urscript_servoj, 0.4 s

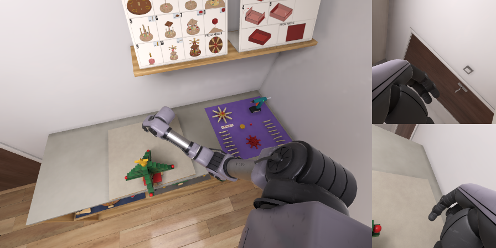R joints 16 10 88 13 -68 -5, 573 -329 248, 0 0 -100, 100 8 0, 31, tips 15 15 125, 23 78 126, 5 44 74, -11 40 66, -27 38 59. L joints -14 9 135 0 -40 0, 478 295 445, 69 8 -72, -73 12 -67, 42, tips 15 -18 124, 23 -76 125, 5 -75 125, -13 -76 122, -34 -76 109. Torso joints 745. Base. Head -60 58. Camera 194 -60 994, 27 -46 -84, -87 -50 0
servoj([0.2825, 0.1730, 1.5347, 0.2232, -1.1789, -0.0912]) # right
rq_move(173) # right
set_thumb([0.015, 0.015, 0.125]) # right
set_index([0.023, 0.078, 0.126]) # right
set_middle([0.005, 0.044, 0.074]) # right
set_ring([-0.011, 0.040, 0.066]) # right
set_little([-0.027, 0.038, 0.059]) # right
servoj([-0.2473, 0.1489, 2.3511, -0.0028, -0.7051, 0.0020]) # left
rq_move(143) # left
set_thumb([0.015, -0.018, 0.124]) # left
set_index([0.023, -0.076, 0.125]) # left
set_middle([0.005, -0.075, 0.125]) # left
set_ring([-0.013, -0.076, 0.122]) # left
set_little([-0.034, -0.076, 0.109]) # left
set_torso([0.745])
set_base([0.000, 0.000, 0.0000])
set_head([-1.0513, 1.0059])

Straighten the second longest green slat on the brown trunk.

servoj([0.3266, 0.1243, 1.3355, 0.3982, -1.0800, -0.4822]) # right
rq_move(181) # right
set_thumb([0.015, 0.017, 0.124]) # right
set_index([0.023, 0.075, 0.126]) # right
set_middle([0.005, 0.043, 0.075]) # right
set_little([-0.027, 0.038, 0.060]) # right
servoj([-0.2475, 0.1502, 2.3510, -0.0021, -0.7047, 0.0030]) # left
set_index([0.023, -0.075, 0.125]) # left
set_ring([-0.014, -0.076, 0.122]) # left
set_base([0.000, 0.000, 0.0001])
